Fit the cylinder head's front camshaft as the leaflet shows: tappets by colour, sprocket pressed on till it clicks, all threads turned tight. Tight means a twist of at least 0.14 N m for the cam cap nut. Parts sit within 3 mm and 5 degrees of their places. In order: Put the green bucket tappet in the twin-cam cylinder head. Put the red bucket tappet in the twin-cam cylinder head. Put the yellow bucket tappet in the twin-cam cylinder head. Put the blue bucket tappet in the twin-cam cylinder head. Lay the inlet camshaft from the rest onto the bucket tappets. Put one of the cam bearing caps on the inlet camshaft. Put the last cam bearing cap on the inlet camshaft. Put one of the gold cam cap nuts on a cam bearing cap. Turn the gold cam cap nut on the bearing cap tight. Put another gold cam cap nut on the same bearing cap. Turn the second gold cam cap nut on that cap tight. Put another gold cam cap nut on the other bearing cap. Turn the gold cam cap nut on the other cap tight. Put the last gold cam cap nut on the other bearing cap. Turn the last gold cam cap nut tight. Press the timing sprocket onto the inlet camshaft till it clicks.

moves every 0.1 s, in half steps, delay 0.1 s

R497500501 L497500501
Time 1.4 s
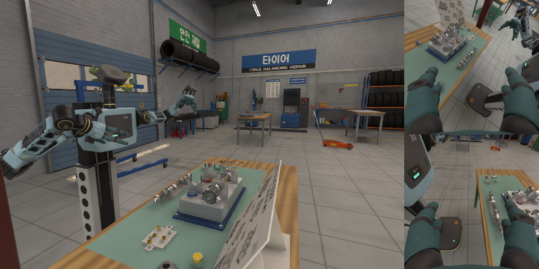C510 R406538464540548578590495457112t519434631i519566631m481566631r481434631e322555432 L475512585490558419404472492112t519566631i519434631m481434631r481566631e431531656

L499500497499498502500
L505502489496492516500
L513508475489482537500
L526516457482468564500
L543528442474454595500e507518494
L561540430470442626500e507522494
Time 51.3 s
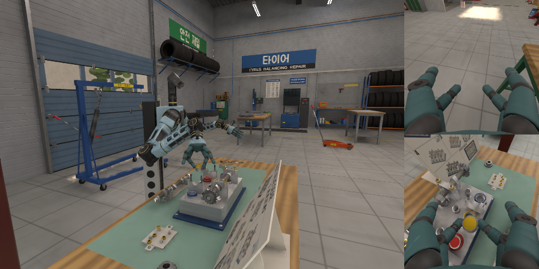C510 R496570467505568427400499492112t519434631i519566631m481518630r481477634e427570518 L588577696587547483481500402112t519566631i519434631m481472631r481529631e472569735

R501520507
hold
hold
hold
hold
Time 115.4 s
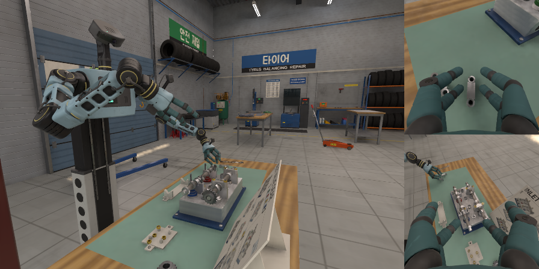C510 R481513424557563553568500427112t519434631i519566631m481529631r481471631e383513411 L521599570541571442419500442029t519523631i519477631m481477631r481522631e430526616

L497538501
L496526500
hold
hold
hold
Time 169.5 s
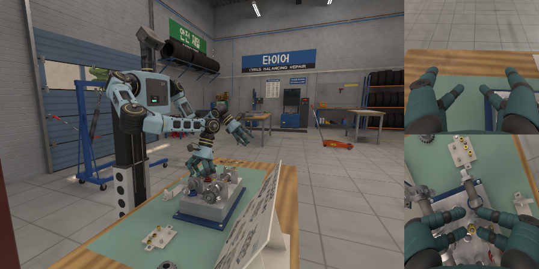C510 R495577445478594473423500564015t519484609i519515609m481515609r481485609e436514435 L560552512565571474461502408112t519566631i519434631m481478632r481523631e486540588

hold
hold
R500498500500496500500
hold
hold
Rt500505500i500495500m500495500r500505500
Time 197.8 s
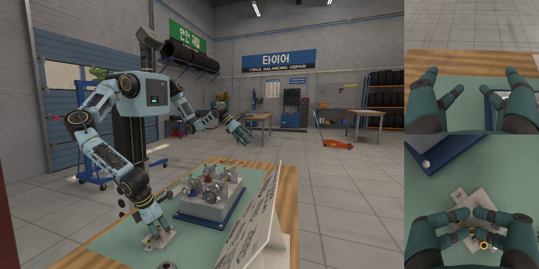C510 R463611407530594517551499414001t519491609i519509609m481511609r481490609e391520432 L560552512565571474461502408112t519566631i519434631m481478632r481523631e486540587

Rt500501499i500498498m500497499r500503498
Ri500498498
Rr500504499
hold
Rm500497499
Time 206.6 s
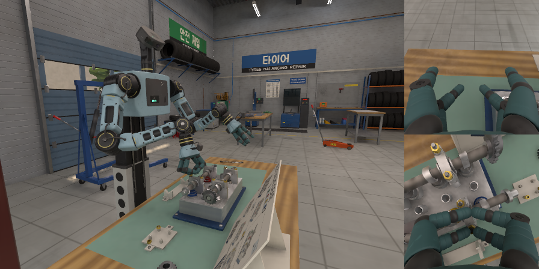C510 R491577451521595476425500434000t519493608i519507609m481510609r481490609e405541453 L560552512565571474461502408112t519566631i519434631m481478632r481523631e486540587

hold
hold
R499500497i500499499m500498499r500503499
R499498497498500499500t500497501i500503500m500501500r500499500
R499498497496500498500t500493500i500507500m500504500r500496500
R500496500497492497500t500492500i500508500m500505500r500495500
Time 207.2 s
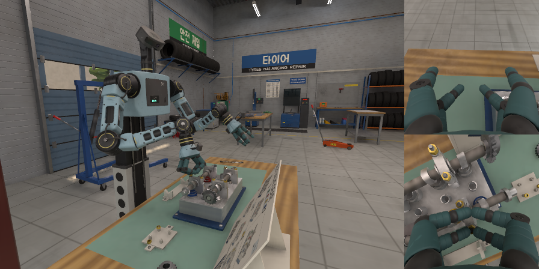C510 R491577451521595475424500435000t519493609i519507609m481510609r481490609e406541454 L560552512565571474461502408112t519566631i519434631m481478632r481523631e486540587

R503496508497450497500t500494500r500495500e481480468
R508496516499404497500
R508498523501368498500
R507498525501352498500
R502498527501346498500
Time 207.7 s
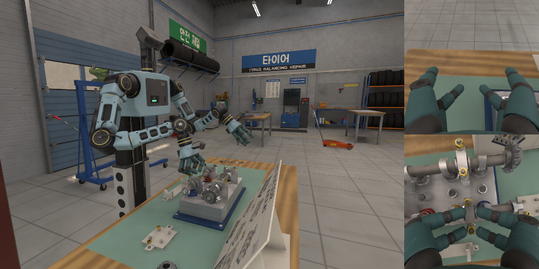C510 R493576452530594485456499410014t519485609i519515609m481515609r481485609e402537447 L560552512565571474461502408112t519566631i519434631m481478632r481523631e486540587

R498498527501346498500
R491498527503346499500
R486496524503346499500
R483496521503344499500
R478496517503344499500
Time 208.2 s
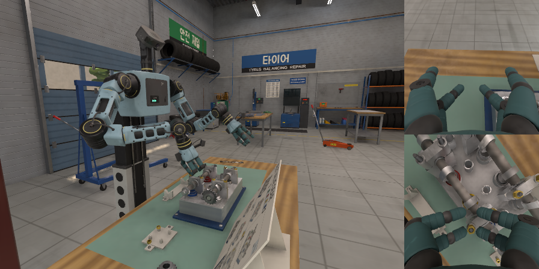C510 R492577458527594519558500419014t519485609i519515609m481515609r481485609e401527436 L560552512566571474461502408112t519566631i519434631m481478632r481523631e486540587

R476498512503344499500
R474498506502344501500
R473498502502346501500
R476496496500346500500
R476496490500346500500
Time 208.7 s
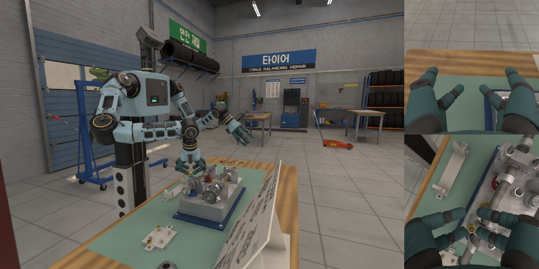C510 R486577460495594533599500515014t519485609i519515609m481515609r481485609e413523433 L560552512566571474461502408112t519566631i519434631m481478632r481523631e486540587

R479496487500346500500
R483498482500346500500
R488498478499346502500
R493498475497346501500
R497498475498346499500
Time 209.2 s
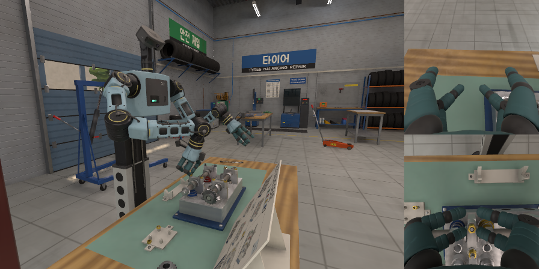C510 R482577457468594512533499595014t519485609i519515609m481515609r481485609e425519433 L560552512566571474461502408112t519566631i519434631m481478632r481523631e486540587

R505498478498346499500
R508498480500346500500
R514498482500346500500
R517498485499354502500
R512498492500394500500
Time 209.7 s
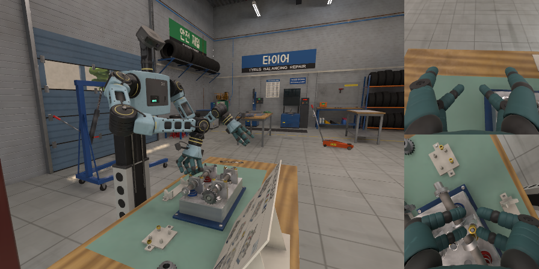C510 R483576451476594477431500572014t519485609i519515609m481515609r481485609e428514431 L560552512565571474461502408112t519566631i519434631m481478632r481523631e486540588

R506500496
R502500501500478500500
R500500500
hold
hold
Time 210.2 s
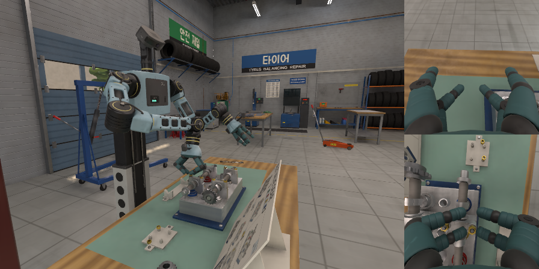C510 R485577449488594468406500533014t519485609i519515609m481515609r481485609e427511429 L560552512565571474461502408112t519566631i519434631m481478632r481523631e486540588

hold
Rt500505500i500495500m500495500r500505500
hold
R498500504t500505500
Rt500505500i500495500m500495500r500505500
Rt500505500i500495500m500498500r500505500
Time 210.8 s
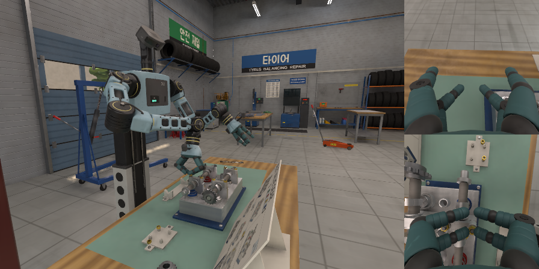C510 R485577449488594468406500533005t519490609i519511609m481511609r481489609e427511429 L560552512565571474461502408112t519566631i519434631m481478632r481523631e486540588

R499500502t500505500i500495500m500501500r500505500
Rt500501500i500499500m500499500r500501500
Rt500500499i500498498m500496498r500503498
R494502504500526500500i500499498m500496498r500501498
R486502507500574500500t500501498i500497497m500495497r500503497
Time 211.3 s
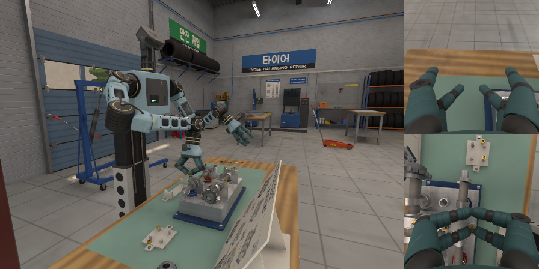C510 R485576449488594468406500533000t519493609i519507609m481511609r481491609e427511429 L560552512565571474461502408112t519566631i519434631m481478632r481523631e486540587

R482502512500618500500i500498498m500495497
R482502518499644502500t500500499i500500499m500497498r500502498
R486502524499652502500r500502499e508526518
R489502526499654502500
R496502526499654502500t500501500i500498499m500495498r500504498
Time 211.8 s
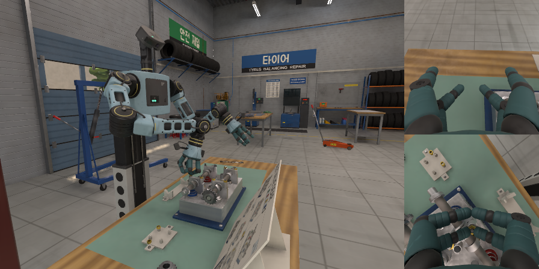C510 R482577453469594488462500592000t519493608i519507608m481510609r481491609e428516432 L560552512566571474461502408112t519566631i519434631m481478632r481523631e486540587

R499500528499656502500t500504498i500494496m500492495r500507495
R506500526499656502500t500505497i500492495m500490494r500509494
R512502524501656503500t500503498i500495497m500492495r500508495
R516502519501656503500t500499500i500500501m500497498r500503498
R521502517501656503500i500502501m500497499r500503499
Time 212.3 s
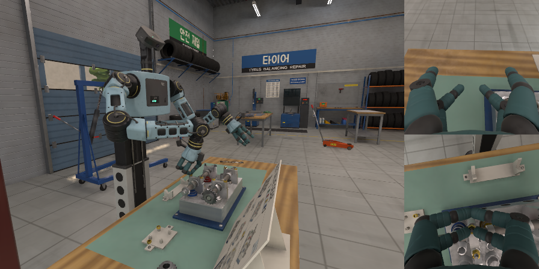C510 R483577459474594521564500577000t519494607i519506607m481510609r481491609e423520433 L560552512565571473461502408112t519566631i519434631m481478632r481523631e486540587

R523502512502656501500
R526502506502656501500
R526502500502656501500i500498499m500496498r500504498
R524502495502656501500t500504498i500494496m500493495r500508495
R522502488502656501500t500505497i500492494m500490493r500510493
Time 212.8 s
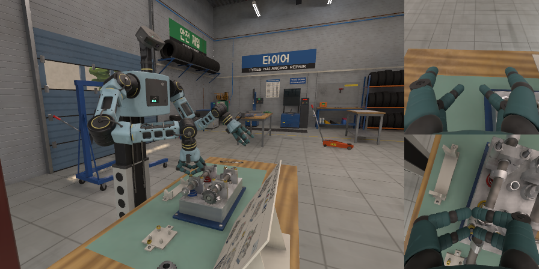C510 R488577461507594533598500478000t519493608i519507608m481509609r481490609e410524433 L560552512565571473461502408112t519566631i519434631m481478632r481523631e486540587

R519502484501654498500t500504498i500495496m500492495r500508495
R517502481501654498500t500500501i500501500m500497498r500504498
R512502477501654498500t500499501m500498499r500503499
R506502474501656498500t500498500i500501500
R500502474501656498500t500499500
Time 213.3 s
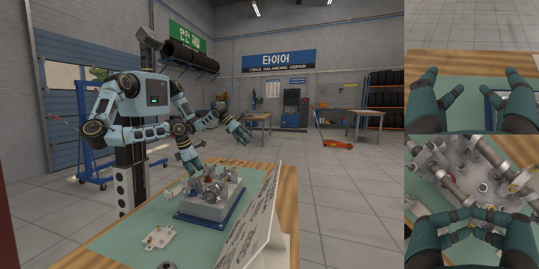C510 R493577457532594509527500404000t519493608i519507608m481509609r481490609e400528437 L560552512565571474461502408112t519566631i519434631m481478632r481523631e486540587

R495502474499656497500t500501499i500498499m500496498r500505498e516554567
R491502475498656499500t500504497i500495496m500493495r500508495e532554576
R489502480498630499500t500506496i500492495m500491493r500510493e535542566
R492502488498584499500t500504498i500495497m500493495r500509495
Rt500499501i500501501m500497499r500504499 L500500500
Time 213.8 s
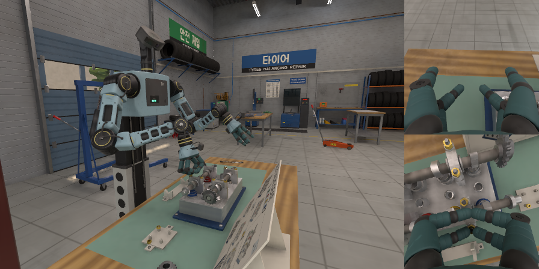C510 R491577451524594477431500427000t519494607i519506607m481509609r481490609e403539450 L560552512566571474461502408112t519566631i519434631m481478632r481523631e486540587

R499502497498514499500t500498501i500502501m500498499r500503499
R499502497
hold
Rt500501499i500498499m500496498r500504498
R501500498t500499500i500500499m500498499r500502499
Rt500495501i500505501m500502500r500498500
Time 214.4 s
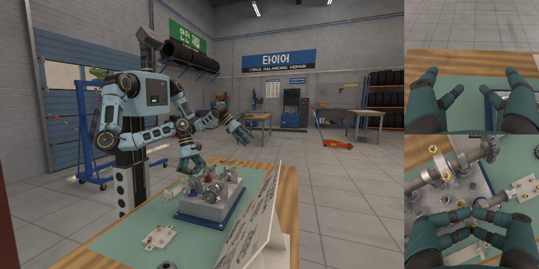C510 R491577451522594474424500435000t519492608i519507608m481510609r481490609e405540453 L560552512565571474461502408112t519566631i519434631m481478632r481523631e486540587

R501498498t500493501i500508501m500505500r500495500
R500496500500492500500t500494501m500506501r500494501
R503496508500452500500
R507496516500404500500m500502500r500498500
R508498523501368498500e467450428
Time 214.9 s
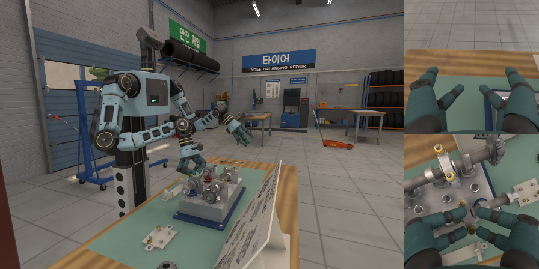C510 R492577451525594477433500426013t519485609i519514609m481515609r481485609e405540452 L560552512565571474461502408112t519566631i519434631m481478632r481523631e486540587

R505498524501352498500
R500498526501348498500
R496498526501346498500
R491496527503346499500
R486496524503346499500
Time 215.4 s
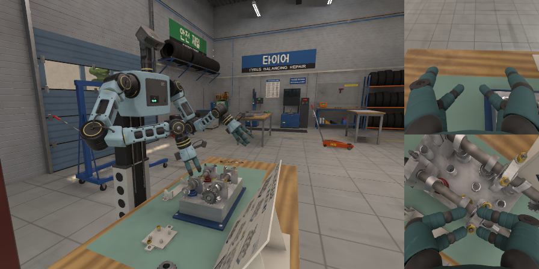C510 R493577457532594509530499404013t519485609i519515609m481515609r481485609e400529438 L560552512565571474461502408112t519566631i519434631m481478632r481523631e486540587

R483496521503344499500
R478498517503344499500
R476498512503344499500
R474498506502346501500
R474498500502346501500
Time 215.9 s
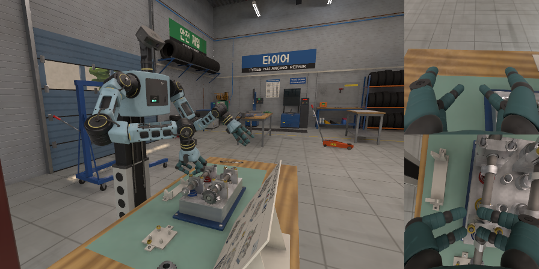C510 R488577460506594533598500482013t519485609i519515609m481515609r481485609e408523433 L560552512566571474461502408112t519566631i519434631m481478632r481523631e486540587

R474496496502346501500
R476496490500346500500
R477498486500344500500
R483498482498344499500
R487498479497346501500
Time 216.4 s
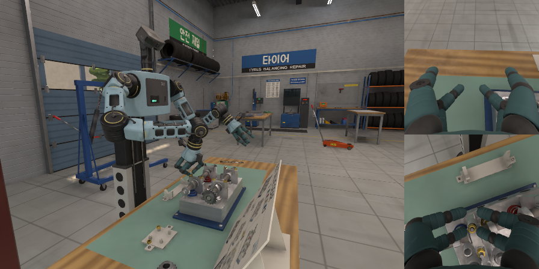C510 R483577458473594521561499579013t519485609i519515609m481515609r481485609e421520433 L560552512566571474461502408112t519566631i519434631m481478632r481523631e486540587

R494498478497346501500
R499498476499346502500
R505498476500346500500
R509498478500346500500
R514498482500346500500
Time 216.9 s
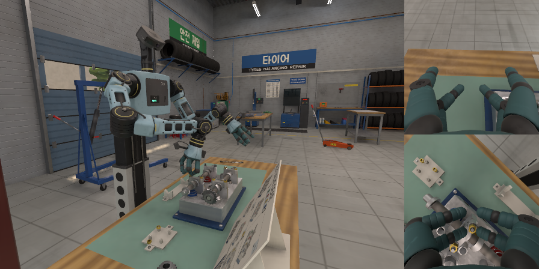C510 R482577452469594486458500591013t519485609i519515609m481515609r481485609e429516432 L560552512565571474461502408112t519566631i519434631m481478632r481523631e486540587

R515498485498354499500
R512498492500396500500
R506500496500442500500
hold
hold
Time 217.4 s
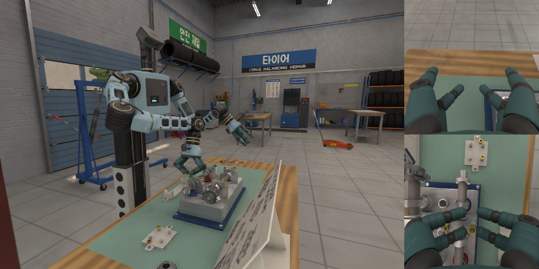C510 R485577449488594468406500534013t519485609i519515609m481515609r481485609e427511429 L560552512565571474461502408112t519566631i519434631m481478632r481523631e486540587

hold
hold
Rt500505500i500495500m500495500r500505500
hold
Rt500505500m500495500r500505500
Rt500505500i500495500m500495500r500505500
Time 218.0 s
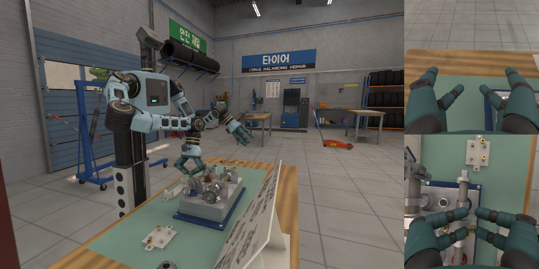C510 R485577449488594468406500533006t519489609i519511609m481511609r481489609e427511429 L560552512565571474461502408112t519566631i519434631m481478632r481523631e486540587

Rt500505500i500495500m500495500r500505500
R499500502t500505500m500500499r500505500
Rt500502499m500499499r500501499
R499504502i500498498m500496497r500503497
R494504504500526500500i500499498
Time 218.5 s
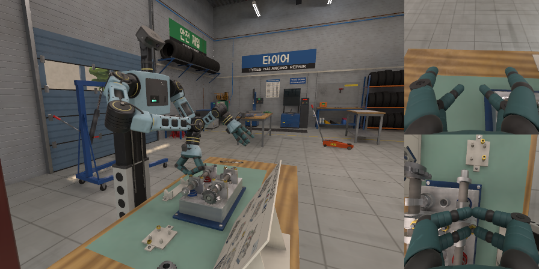C510 R486577449488594468406500533000t519494609i519507609m481511610r481492610e427511429 L560552512565571474461502408112t519566631i519434631m481478632r481523631e486540587

R486502507498572499500m500496498
R483502515499616502500
R482502518499642502500
R486502524499652502500
R489502526499656502500e497524514
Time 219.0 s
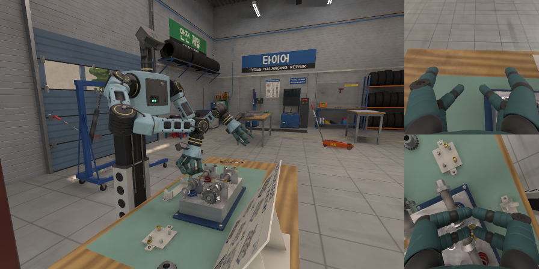C510 R482577451472594481442500582000t519494609i519508608m481510609r481491609e428514431 L560552512566571474461502408112t519566631i519434631m481478632r481523631e486540587

R495502528499656502500
R501502529499656502500
R506502526499656502500
R512502524501656503500
R515502521502656501500
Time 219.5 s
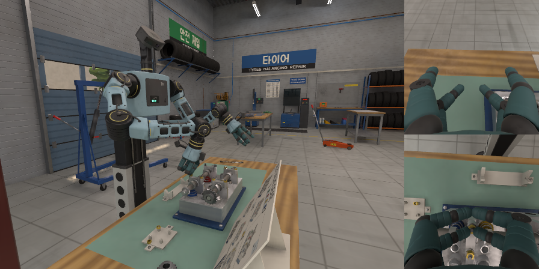C510 R482577458470594515546500589000t519494609i519508608m481510609r481491609e425519433 L560552512565571474461502408112t519566631i519434631m481478632r481523631e486540587

R519502517502656501500
R523500512502656501500
R526500506502656501500
R526502500502656501500
R526502495502656501500
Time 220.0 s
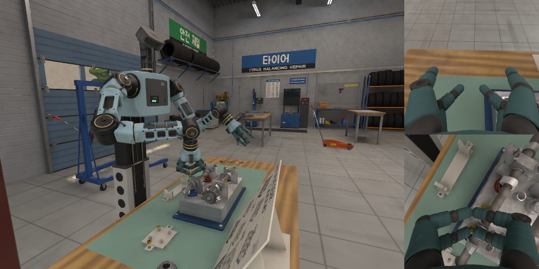C510 R487577461500594533600500501000t519494609i519508608m481510609r481490609e413523433 L560552512565571474461502408112t519566631i519434631m481478632r481523631e486540587

R522502489502656501500
R519502484503656499500
R517502481501656498500
R512502477501656498500
R506502474501656498500
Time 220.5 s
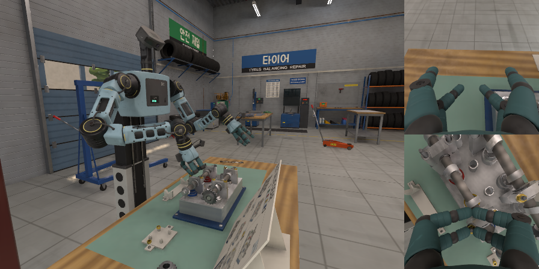C510 R492577458529594515547500411000t519494609i519508608m481509609r481490609e401527436 L560552512565571474461502408112t519566631i519434631m481478632r481523631e486540587

R500502474501656498500
R495502474499656497500e516554567
R490502477498656499500e532554574
R489500480498630499500
R492500488498584499500
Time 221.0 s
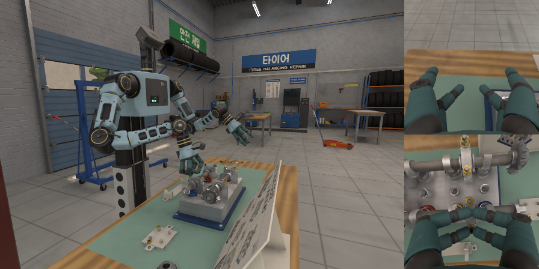C510 R492577452528594481443500417000t519494609i519508608m481509609r481490609e402537447 L560552512566571474461502408112t519566631i519434631m481478632r481523631e486540587

hold
hold
hold
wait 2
R498498499t500498500i500501500m500499499r500501499
Rt500494500i500505501m500503500r500498500
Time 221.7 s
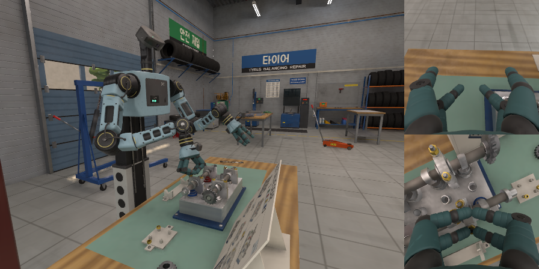C510 R491577451522594474424500435000t519494609i519508608m481510609r481490609e405540453 L560552512565571474461502408112t519566631i519434631m481478632r481523631e486540587

R500496500500492500500t500492500i500507501m500505500r500495500
R504496506500452500500t500493500r500495500
R509498515500404500500
R509498521501368498500i500502500m500502500e467450428
R505498526501352498500e473440424
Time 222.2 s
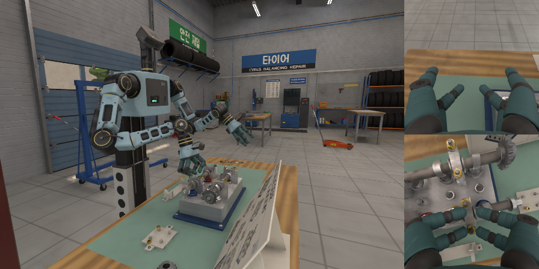C510 R492577452528594482447499415013t519485609i519514609m481514609r481486609e403538450 L560552512565571474461502408112t519566631i519434631m481478632r481523631e486540587

R500498526501348498500
R496498526503346499500
R491498527503346499500
R487496525503346499500
R483496521503346499500
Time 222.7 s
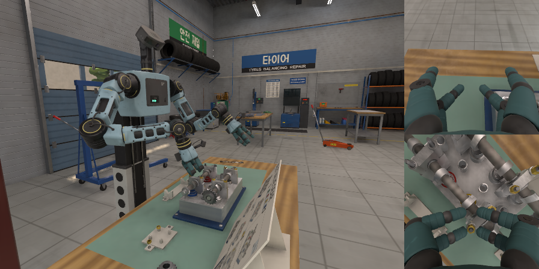C510 R492577458529594516549500413014t519485609i519515609m481515609r481485609e401527436 L560552512565571474461502408112t519566631i519434631m481478632r481523631e486540587

R478496517503344499500
R476498512503344499500
R473498508503344499500
R473498502502346501500
R473496498502346501500
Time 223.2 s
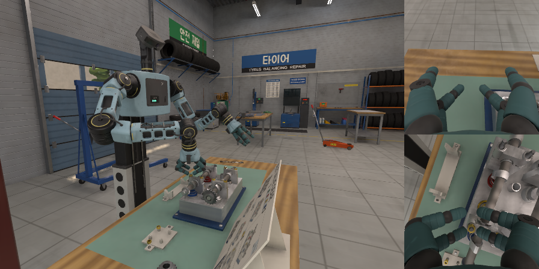C510 R487577460499594534600500504014t519485609i519515609m481515609r481485609e410522432 L560552512566571474461502408112t519566631i519434631m481478632r481523631e486540587

R476496490500346500500
R479498487500344500500
R483498482498346499500
R487498479497346501500
R495498476497346501500
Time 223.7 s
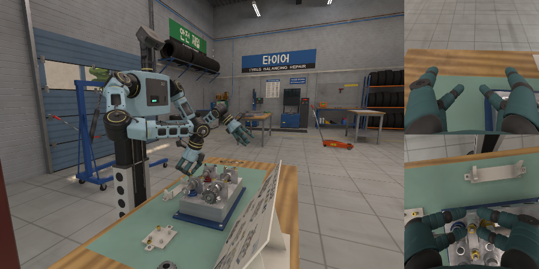C510 R482577457470594515543499591014t519485609i519515609m481515609r481485609e423520433 L560552512566571474461502408112t519566631i519434631m481478632r481523631e486540587

R499498476499346502500
R505498476500346500500
R509498478500346500500
R512498481500346500500
R515498485498354499500
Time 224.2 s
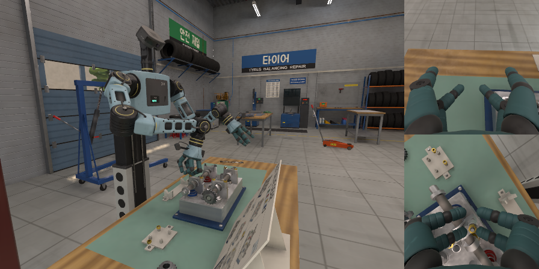C510 R483577451473594480439500579014t519485609i519515609m481515609r481485609e429515432 L560552512565571474461502408112t519566631i519434631m481478632r481523631e486540587

R512498492498394499500
hold
hold
hold
hold
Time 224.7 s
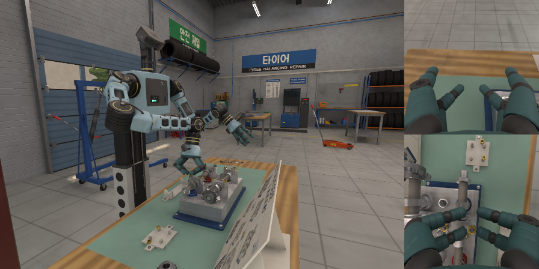C510 R485577449489594468406500534014t519485609i519515609m481515609r481485609e427511429 L560552512565571474461502408112t519566631i519434631m481478632r481523631e486540587

R499500502500500500500
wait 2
Rt500505500i500495500m500495500r500505500
hold
R497500501t500505500i500495500m500495500r500505500
Rt500505500i500495500m500495500r500505500
Rt500505500i500495500m500495500r500505500
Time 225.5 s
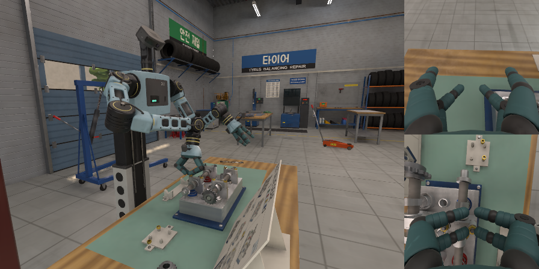C510 R485577449489594468406500533005t519490609i519511609m481511609r481489609e427511429 L560552512565571474461502408112t519566631i519434631m481478632r481523631e486540587

Rt500505500i500495500m500500501r500505500
Rt500500499i500499499m500499499r500501499
Rt500501498i500497497m500495496r500504496
R494504504500526500500t500499499i500499498m500497498r500502498
R488502508500572500500t500501499i500498498m500495497r500504497
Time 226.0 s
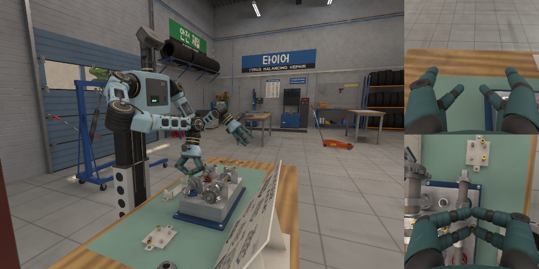C510 R485577449489594468406500533000t519493608i519507609m481510610r481491610e427511429 L560552512565571474461502408112t519566631i519434631m481478632r481523631e486540587

R483502515500616500500t500499500i500500499m500497498r500503498
R482502518499642502500t500500499
R486502524499652502500t500501500e506524518
R489502526499654502500t500501499i500498498m500495497r500504497
R495500528499656502500t500503498i500494496m500492495r500507495
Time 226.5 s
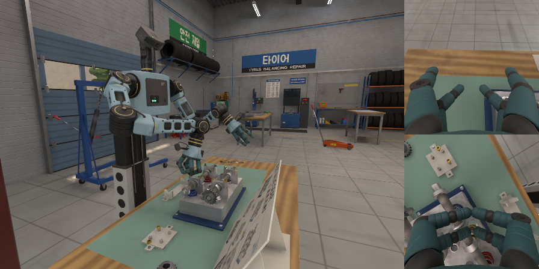C510 R482577452470594484452500587000t519493608i519507608m481510609r481491609e428516432 L560552512566571474461502408112t519566631i519434631m481478632r481523631e486540587

R501500529501656503500t500504497i500492495m500490493r500510493
R506500526501656503500t500503498i500495497m500492495r500508495
R512500524502656501500t500500501i500501500m500497498r500503498
R518502520500656500500t500499501i500502501
R521502517500656500500
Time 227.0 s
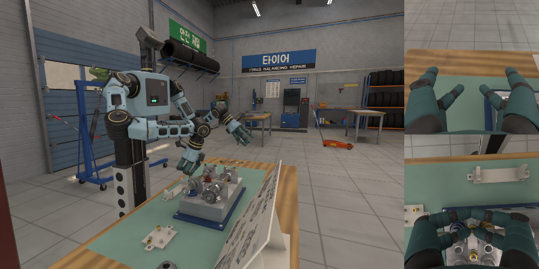C510 R482577458472594519555500583000t519494607i519506607m481510609r481491609e423520433 L560552512565571474461502408112t519566631i519434631m481478632r481523631e486540587

R523500512501656503500
R526500506502656501500t500501499i500498499m500496498r500504498
R526500500502656501500t500504497i500494496m500492495r500508495
R526500495500656500500t500505496i500492494m500490493r500510493
R522500488503656499500t500503498i500495496m500492495r500508495
